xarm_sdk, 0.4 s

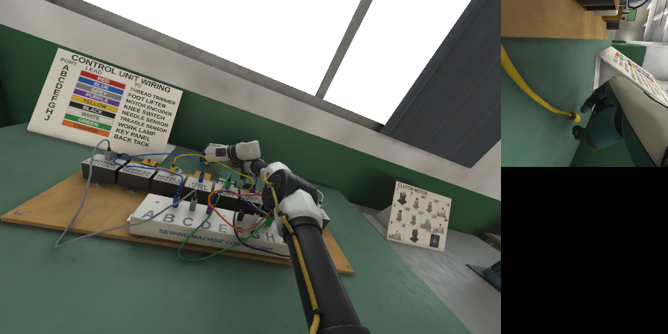R 778 -545 22, 71 -26 -66, 35 94 0, 13, tips 15 27 124, 15 66 126, 7 44 74, -10 40 66, -21 39 60. Base. Head -52 10. Camera 268 -78 371, 48 -78 -41, -72 -61 33
arm.set_servo_cartesian([777.7, -545.0, 22.1, -180.0, 48.9, 159.6])
arm.set_gripper_position(111)
arm.move_thumb(14.9, 27.4, 124.5)
arm.move_index(15.1, 66.0, 125.5)
arm.move_middle(6.5, 43.8, 74.3)
arm.move_ring(-9.6, 40.3, 65.9)
arm.move_little(-21.1, 39.0, 59.6)
base.move(0.0, 0.0, 0.0)
head.move(-52.4, 9.7)

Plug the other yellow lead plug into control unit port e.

arm.set_servo_cartesian([778.0, -545.8, 12.2, -179.9, 48.9, 159.6])
arm.set_gripper_position(109)
arm.move_thumb(14.9, 27.8, 124.5)
arm.move_index(15.0, 66.3, 125.6)
arm.move_ring(-9.8, 40.4, 65.4)
arm.move_little(-20.8, 38.8, 59.5)
